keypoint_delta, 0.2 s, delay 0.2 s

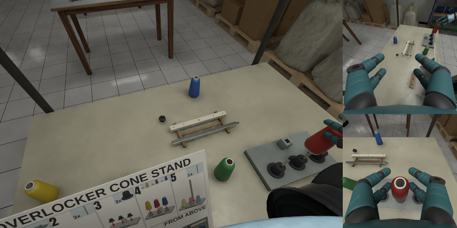R 442 367 255, -29 58 76, 94 0 35, 35, tips 19 -26 131, 19 26 131, -19 27 131, -19 -26 131. L -294 164 196, 67 49 55, 62 3 -79, 62, tips 19 39 131, 19 -39 131, -19 -39 131, -19 39 131. Base. Camera 602, 0 78 63, 100 0 0

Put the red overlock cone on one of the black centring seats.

R505510495497500500506500502t500500500i500500500m500484495r500514496 L500500500502500497497500504t500500500i500499501m500499501r500501501 B500500500
